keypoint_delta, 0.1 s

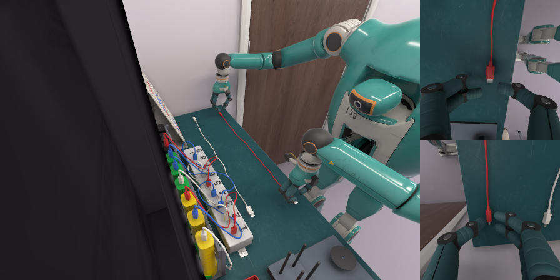R 32 584 947, -5 100 -3, -92 -6 -39, 15, tips 0 -17 145, 12 15 147, -12 16 147. L 256 600 413, -1 100 1, 92 0 39, 22, tips 0 20 129, 12 -19 131, -12 -19 131. Base. Camera 633, -3 65 76, 100 4 0

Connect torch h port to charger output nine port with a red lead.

R500505501504500503496499500t500500500i500500500m500500500 L499502501502500498502500498t500500500i500500500m500500500 B500500500
